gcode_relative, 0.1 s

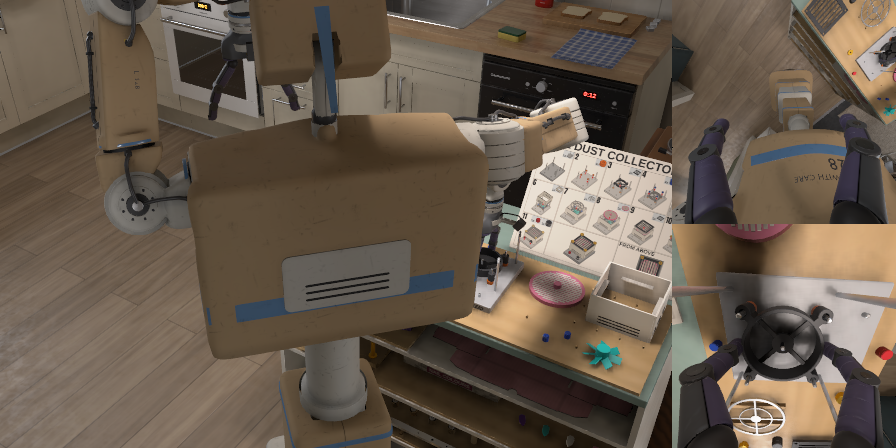R 361 -449 58, 0 1 -100, -69 72 1, 87, tips 0 -54 146, 0 50 147. L 275 72 558, 0 0 -100, 0 -100 0, 126, tips 0 75 146, 0 -74 147. Base. Camera -966 200 1148, 81 -18 -56, -23 -97 -2

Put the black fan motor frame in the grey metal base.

T1 G91 G1 X0.0 Y0.0 Z0.0 A0.0 B0.0 C0.0 S88.8
T1 M100 (thumb) 0.0 -5.3 -0.1
T1 M100 (index) 0.0 6.6 0.0
